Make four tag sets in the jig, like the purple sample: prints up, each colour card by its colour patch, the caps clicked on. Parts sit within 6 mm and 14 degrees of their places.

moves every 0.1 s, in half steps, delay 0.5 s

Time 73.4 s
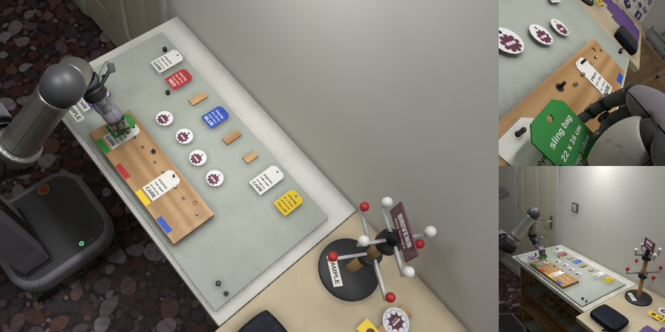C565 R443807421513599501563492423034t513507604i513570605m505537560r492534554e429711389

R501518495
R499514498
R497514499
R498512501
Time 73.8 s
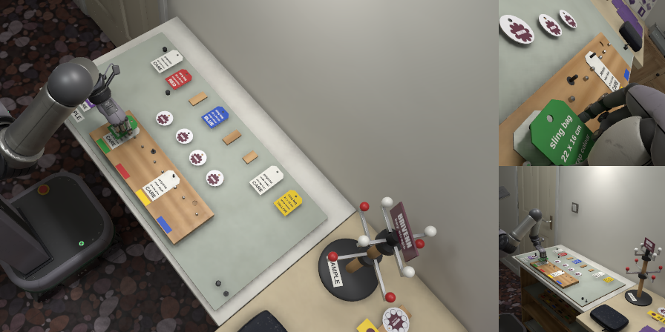C565 R444813423507600499563494423034t513507604i513570605m505537560r492534554e432715393

hold
hold
hold
Rt500502500i500498500
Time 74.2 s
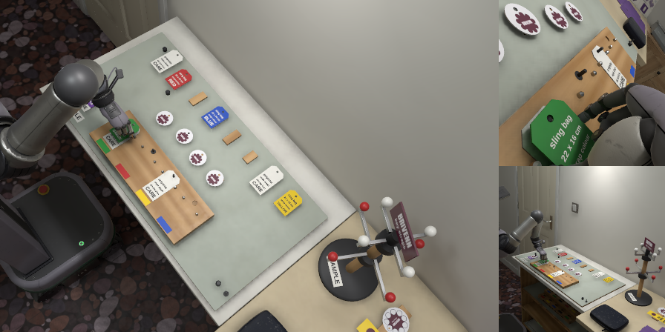C565 R444817422506600498563495422034t513507604i513570605m505537560r492534554e434717395

R498498501t500501500i500499500
R498498501500500500500t500499500i500501500
R498496501t500498500i500502500
R498490501t500496500i500504500
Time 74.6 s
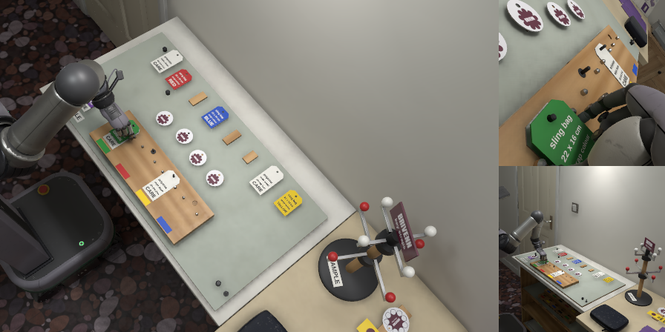C565 R444819422506600498563495422034t513507604i513570605m505537560r492534554e434718396

R498482501t500495500i500505500
R497472499i500505500m500500501r500500501
R501464502500498500500t500498500m500500502
R523460514498488501500r500500502
R551460530499476503500r500500501
R581470549499462503500
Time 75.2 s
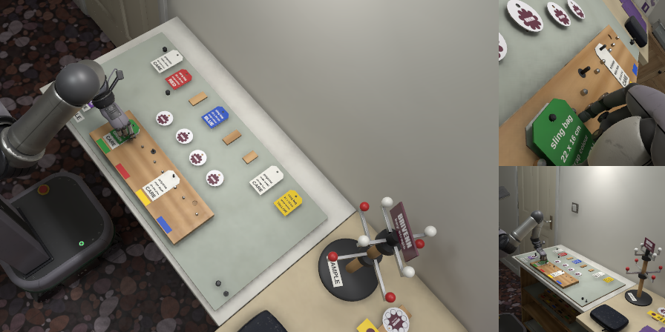C565 R444818422505600498563495422037t512505604i512572605m505537560r492534554e434718395

R603482562499454503500
R614494569499450503500
R613506568499452503500
R594520556498458501500
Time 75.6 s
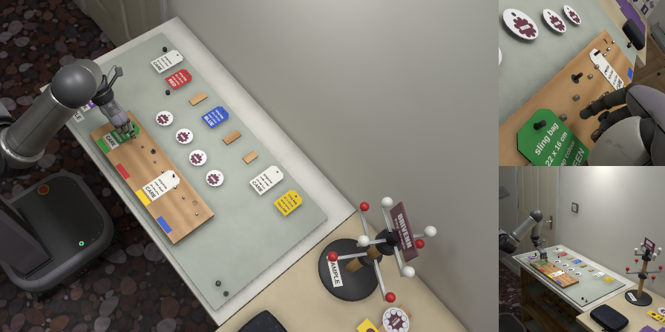C565 R445814423505600499564495423043t512501604i512577605m505537562r492534555e433716392

R568528539498466501500
R539526523500478500500
hold
hold
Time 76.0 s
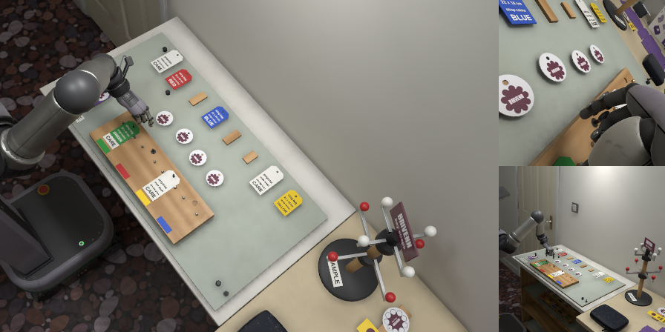C565 R459810431503600499579497439043t512501604i512577605m505537562r492534555e436717390

hold
hold
R497514499
R497530499
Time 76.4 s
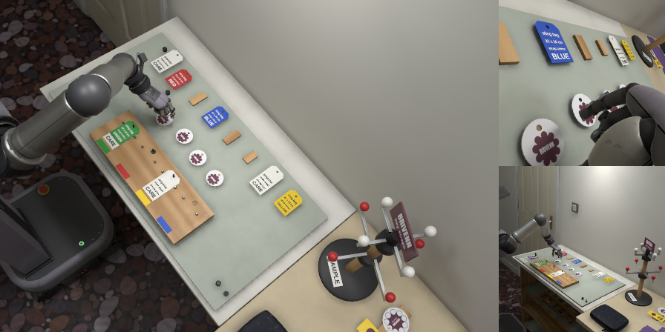C565 R472814438502600499590497456043t512501604i512577605m505537562r492534555e440723391

R499542498
R500546500
R500540500
R497532499
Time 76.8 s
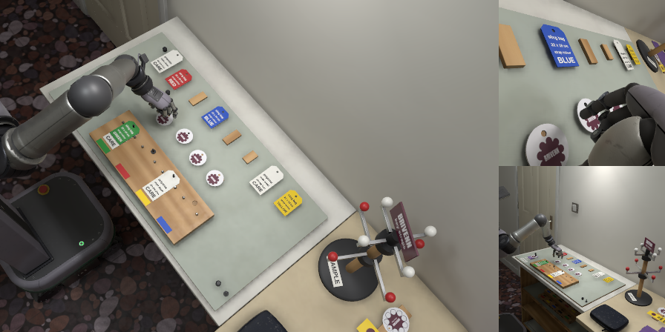C565 R473814439502600499591498458043t512501604i512577605m505537562r492534555e441723391

R497520499
hold
hold
hold
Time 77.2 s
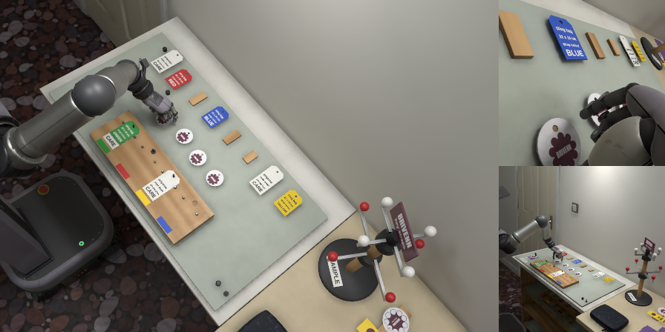C565 R473821439502600499591498458043t512501604i512577605m505537562r492534555e442726394

hold
Rt500506500i500494500
hold
Ri500494500
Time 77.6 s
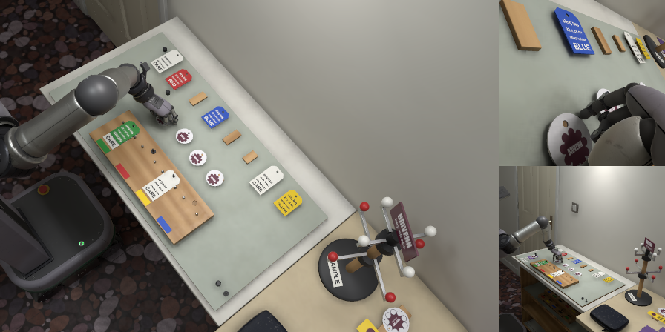C565 R473824439502600499591498458043t512501604i512577605m505537562r492534555e443728395

Rt500505500i500496500
Rt500501500
Rm500500499r500500499
R498496501t500501500i500497500
R498490501t500503500m500500498r500500498
R498482501
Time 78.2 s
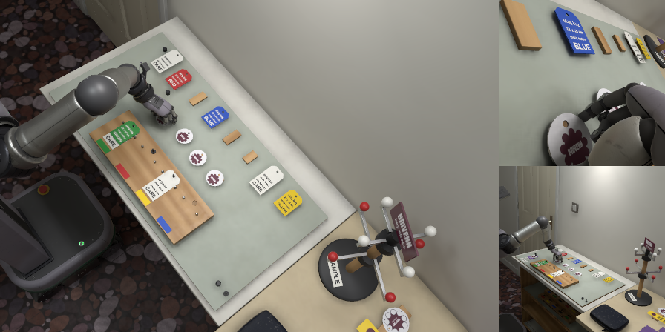C565 R473824439502600499591498458035t512506604i512572605m505537562r492534555e443728395

R498470501
R496458500i500497500
R492444498e483466480
R477436488
